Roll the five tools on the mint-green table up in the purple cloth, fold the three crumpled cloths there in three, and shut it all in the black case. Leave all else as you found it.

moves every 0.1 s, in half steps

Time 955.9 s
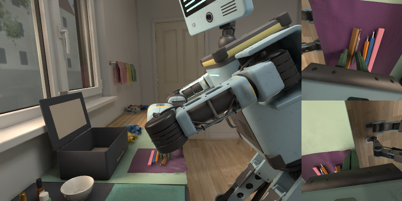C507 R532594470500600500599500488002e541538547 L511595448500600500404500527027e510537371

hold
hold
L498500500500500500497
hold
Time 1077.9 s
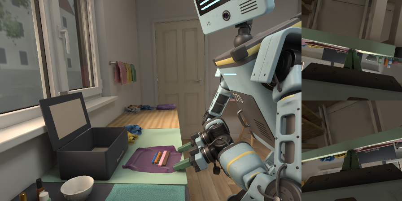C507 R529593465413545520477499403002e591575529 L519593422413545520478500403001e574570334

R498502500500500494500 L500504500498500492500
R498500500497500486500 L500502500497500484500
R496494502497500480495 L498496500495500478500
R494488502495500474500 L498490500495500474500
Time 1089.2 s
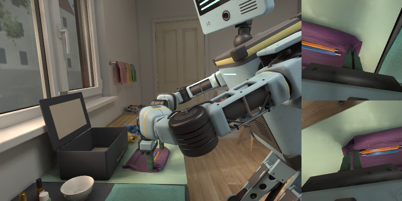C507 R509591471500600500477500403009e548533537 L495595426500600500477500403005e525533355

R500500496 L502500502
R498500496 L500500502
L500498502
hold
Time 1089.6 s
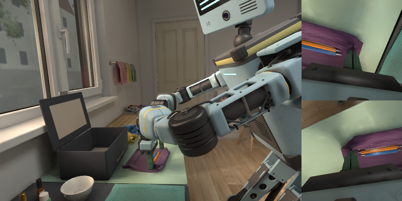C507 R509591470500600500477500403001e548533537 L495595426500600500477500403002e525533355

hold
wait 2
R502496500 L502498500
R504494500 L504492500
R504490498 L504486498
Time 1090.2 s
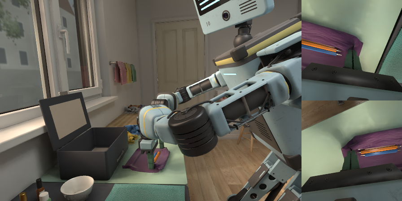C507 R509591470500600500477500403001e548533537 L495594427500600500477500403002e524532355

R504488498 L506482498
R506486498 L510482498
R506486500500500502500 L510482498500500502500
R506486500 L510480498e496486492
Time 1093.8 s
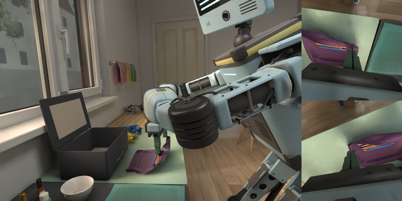C507 R514576471500600500478500403001e547527540 L503576424500600500478500402002e524525349

hold
R498498500 L500502498
R496496500500498500500 L500502498500498500500
R494492500500496500500 L500502498
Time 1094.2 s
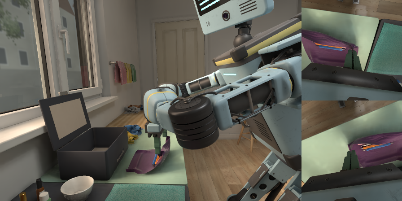C507 R514576471500600500478500402001e547527540 L503577423500600500479500402002e524525349

R494490500500494500500 L500502498500496500500
R492490500500494500500 L500502496500494500500
R492490500500494500500 L500502496500494500500
R492490500 L500504496500496500500
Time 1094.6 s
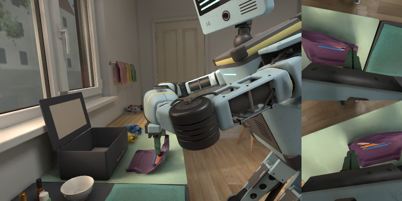C507 R512573471500600500482500402001e546526539 L503577423500600500482500402002e524526348

R494490500500496500500 L502504498500496500500
R494492500 L502502498
R496496500500498500500 L500500498500498500500
hold
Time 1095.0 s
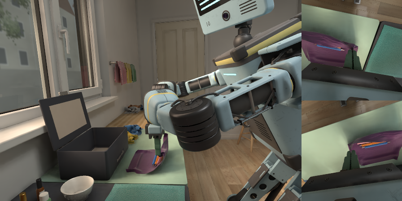C507 R511572471500600500484500401001e546525539 L503577422500600500484500401002e524526348

hold
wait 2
R496502500 L496502500
R492506500 L492504500
R486510501 L490506500
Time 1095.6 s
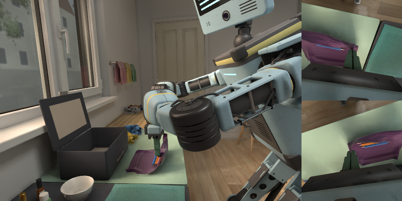C507 R510572471500600500484500401001e546525539 L502578422500600500484500401002e524526348

R484512501 L486508501
R482514503500498500500 L484510503
R482516503 L484512503500498500500
R482518503 L486512501
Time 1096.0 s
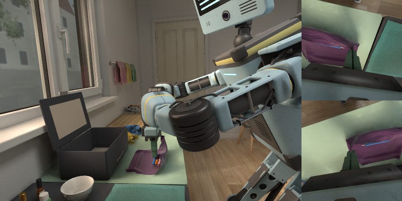C507 R506575471500600500485500401001e545526537 L499580422500600500485500401002e524527349

R482518501500500502500 L486512501
R484518501 L486512501500500502500
R486518501 L488514500
R488520502 L488514500
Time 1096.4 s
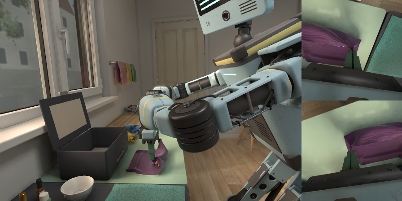C507 R503579471500600500485500401001e545527536 L496583423500600500485500401002e524528350

R488522502 L488516500
R488522502 L488518500
R488522500 L490518500
R490520500 L490516502
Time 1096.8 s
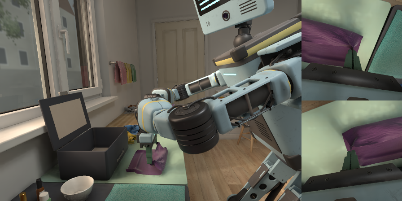C507 R500584472500600500485500401001e545529535 L494586423500600500485500401002e524529351

R494518500 L492514502
R496514500 L496510500
R496510500 L496508498
hold
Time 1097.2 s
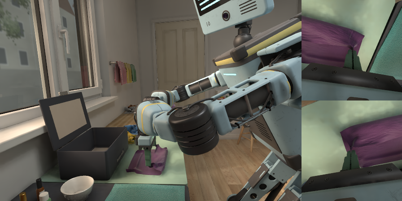C507 R499587472500600500485500401001e545530534 L493589423500600500485500401002e524530352

hold
hold
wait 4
R500502500 L500502500
R498504502
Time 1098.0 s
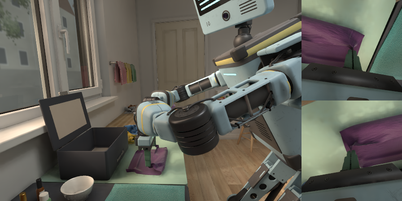C507 R499587472500600500485500401001e545530534 L493589423499600500485500401002e524530352

R496510502 L500506500e498494502
R494512502 L500506500
R494512502 L500506500
R494512504 L500508500500500498500
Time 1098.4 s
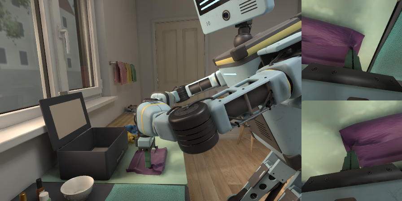C507 R498590472500600500485500401001e545531533 L493590423500600500485500401002e524530352

R496508502
R498506500 L500502500
L500502500
hold
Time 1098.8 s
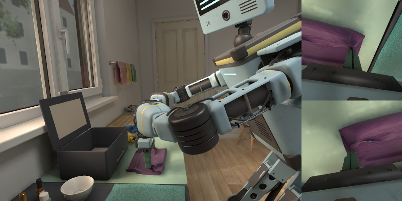C507 R497591473500600500485500401001e545532533 L493591423500600500485500401002e524530353

hold
hold
R500500502500500498517 L500500500500500500516
hold
hold
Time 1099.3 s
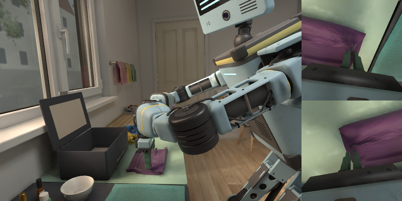C507 R497591473500600500485500401015e545532533 L493591423500600500485500401017e524530353

hold
hold
hold
R498494500500500502500 L498494500500500502500
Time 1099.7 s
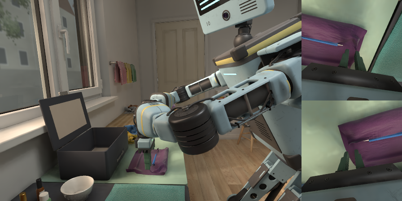C507 R497591473500600500485500401018e545532533 L493591423500600500485500401018e524530353

R498486500502500504500 L498486498500500504503
R498478502502502504503e496484508 L498480498500500504500
R498474502500500506504 L496476498502500506503
R494474502500500508500 L494476498502500508500
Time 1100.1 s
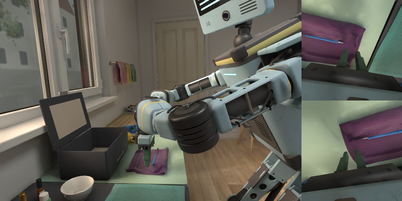C507 R497586473496600501485500401022e545529534 L492587422496600501485500401023e524529351

R490476500502500510504 L488476498500500510503
R478478499503498514500 L476480499500498512500
R466482495503496516503 L462482501503496516503
R460486493503496516500 L452486502503496516500
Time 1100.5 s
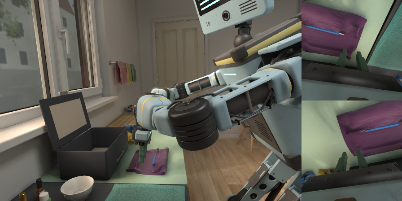C507 R491582473486599502486501401029e544527534 L486582422486599502487500401029e524527350

R458488494501496514500 L450488502503498514500
R464492493500498510500 L458492502502498510500
R476496495500500506500 L472496503500498508500
R488498498500500504500 L486498503
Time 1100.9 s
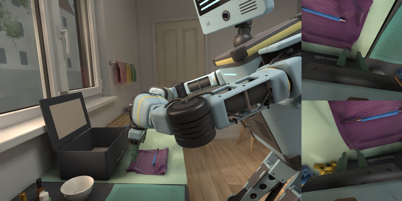C507 R485580472480598503488500401029e542526532 L478581423479598502488500401029e523526352

hold
hold
hold
R508502500500500494500 L508502500500500494500
R516502499500500488500 L516502499500500488500
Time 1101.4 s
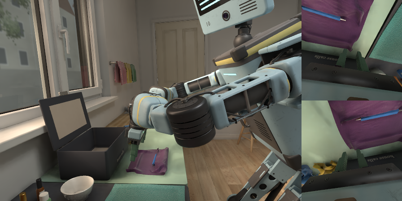C507 R485580472481598503488500401029e542526532 L478581423481598502488500401029e523526352

R524502497499498484500 L524502501499500482500e496494506
R530502497497498478500 L530504501497500478500
R532502499497500474500 L534504501497500476500
R534502501497500472500e496496494 L538504501497500474500
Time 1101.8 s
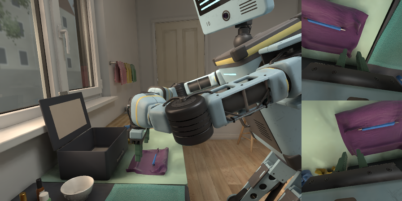C507 R491581471496600501489500401029e542526531 L484582423496600501488500401029e522525354

R532500499497500476500 L536504501497500474500
R528500499497500480500 L530504501497500478500
R522502499499500484500 L522502501499500484500
R514502499500500488500 L514500499500500490500
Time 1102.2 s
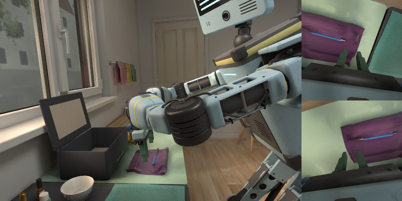C507 R497581471510599499489500401029e542526530 L490582423510599499488500401029e522527356

hold
hold
hold
R506506500500502502500 L504506498500502502500
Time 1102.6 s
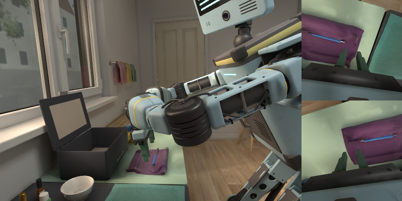C507 R498581471514599499489500401029e542526529 L492582423513599499488500401029e522527356

R512512500500502506503 L508512494500502504500
R518520501500502510500 L512520490500502508500
R520524503502504512500 L512522488500502512500
R518528501503504514500 L510526490501504516500
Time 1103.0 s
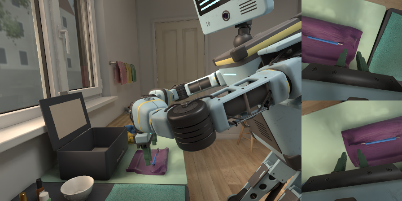C507 R500584471508600499487500401032e544529533 L493585422509600499487500401029e524529352

R514526499501504514500 L506526492503504514500
R510526500500502510500 L506526494502502508500
R506526500 L504524496500500504500
R502522500 L502522498
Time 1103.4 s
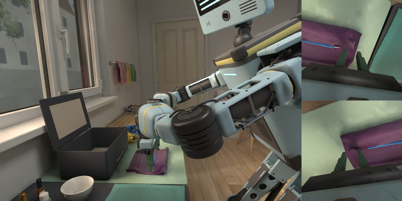C507 R503591471500600500485500401032e546532535 L495591420500600500485500401029e526531349

R500520500 L502520500
R500514500 L502514500
R500508500 L500508500
R500504500
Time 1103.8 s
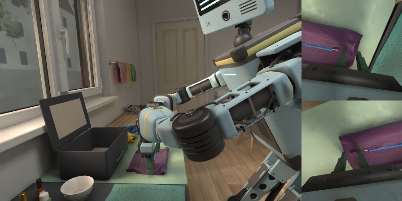C507 R503594471500600500485500401032e547534534 L495595420500600500485500401029e526533349

hold
hold
L500500500
R500500500500500500492 L500500500500500500492
L500500502
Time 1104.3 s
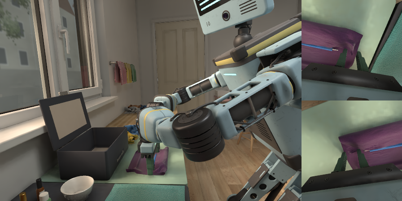C507 R503594471500600500485500401032e547534534 L495595420500600500485500401029e526533349

R500500498500500500488 L500500502500500500492
R500500496 L500500502
R500500496500500500492 L500500502500500500494
hold
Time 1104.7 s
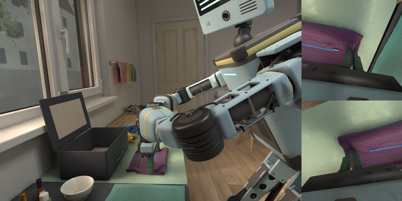C507 R503594471500600500485500401010e547534534 L495595420500600500485500401008e526533350

R498500498500500500495 L500500502500500500495
R498500496
hold
hold
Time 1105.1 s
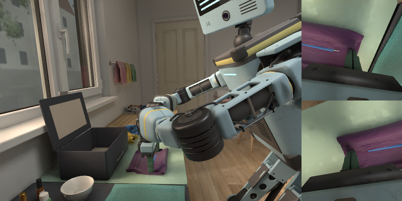C507 R503594470500600500485500401002e547534533 L495595421500600500485500401002e526533350

hold
hold
hold
hold
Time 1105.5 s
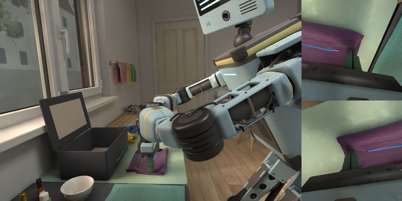C507 R503594470500600500485500401002e547534533 L495595420500600500485500401002e526533350

hold
R502496500 L500494500
R502490500 L502488500502500502500
R502482500 L502482500e498486492
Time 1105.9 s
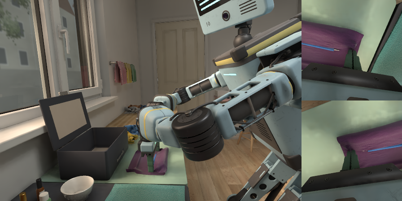C507 R503593470500600500485500401002e546533534 L495594420500600500485500401002e526532349

R504476500 L504478498
R506474500 L506474498
R508476500 L510476500
R508474500 L508474500
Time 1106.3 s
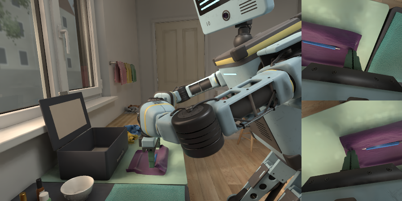C507 R505588470500600500485500401002e546531535 L497588420499600501485501401002e526530348

R508474500e496484508 L510474498
R510476500 L512474498
R512476500 L514476497
R514476499 L514476497
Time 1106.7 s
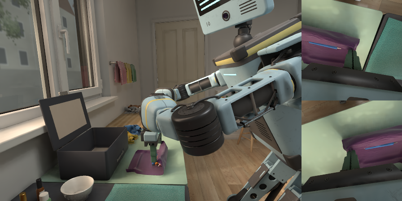C507 R506583470500600500485500401002e546529536 L499584420499600501485501401002e525528346

R514476499 L516478497
R512480500 L514480497
R512484498 L514484497
R510488500 L510488498
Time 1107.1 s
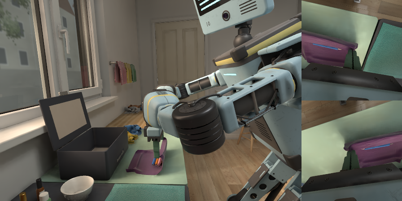C507 R510578469500600500485500401002e546527537 L502579419499600501485501401002e525527345

R506492500 L506492498
R502496500 L504496500
hold
L500500500
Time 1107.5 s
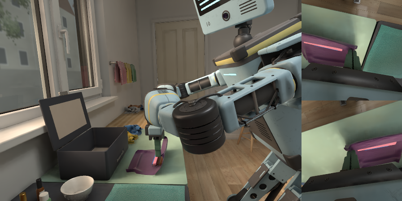C507 R510577469500600500485500401002e546527538 L503577419500600501485501401002e525526345

hold
hold
hold
R496500502 L496500500
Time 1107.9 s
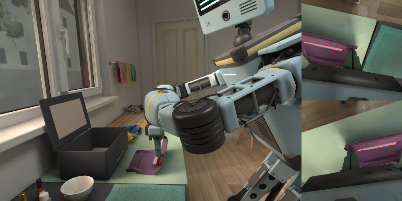C507 R510577469500600500485500401002e546527538 L503578419500600501485501401002e525526345

R492502502 L490502500
R486502503 L484502503498500500500
R482504503 L482502503
R480506505 L482506501
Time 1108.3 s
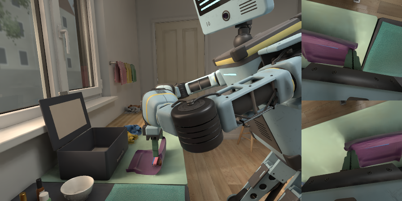C507 R508577470500600500485500401002e545527537 L500578420500600500485500401002e525526346

R480508503 L480508501
R482512503 L480512501
R482516503 L482516503
R484518503 L484518501
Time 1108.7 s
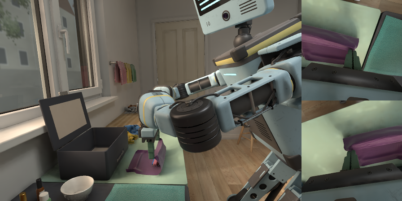C507 R504580470500600500485500401002e545528536 L496580420500600500485500401002e524527348

R484518503 L486518501
R486518503 L486518501
R488520502 L488520500e498500508
R490520500 L488520500
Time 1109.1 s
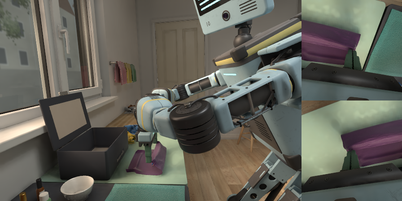C507 R501583471500600500485500401002e545529534 L493584420500600500485500401002e524528349

R490520500 L488518500
R492520502 L492520500
R494516502 L494518500
R496512500 L496512500
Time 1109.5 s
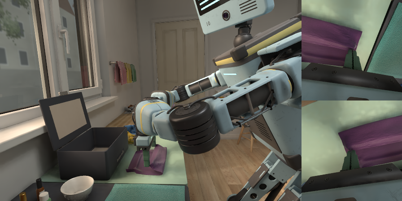C507 R499588471500600500485500401002e545530533 L491589420500600500485500401002e524529351

R498508500 L498508500
hold
hold
hold
R500500502500502500500
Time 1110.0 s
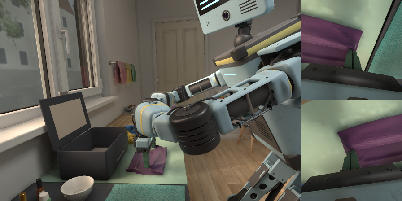C507 R499589471500600500485500401002e545531533 L491590420500600500485500401002e525530351

hold
R500502500500500500500 L500502500
R500506500 L500504500
R500510500 L500508500
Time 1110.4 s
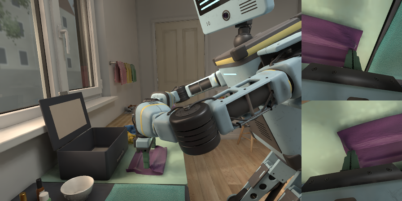C507 R498589471500600500484500401002e545531533 L491590420500600500485500401002e525530351

R500512500 L500512500
R500512500 L500514500
R500512500 L502512500500500498500
R500508500 L502508500
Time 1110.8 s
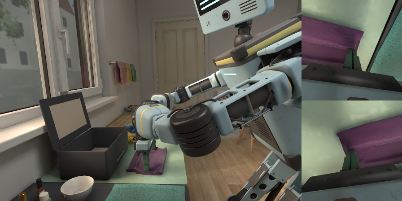C507 R498592471500600500484500401002e545532532 L491592420500600500485500401002e525531351

R500506500
L500502500
hold
hold
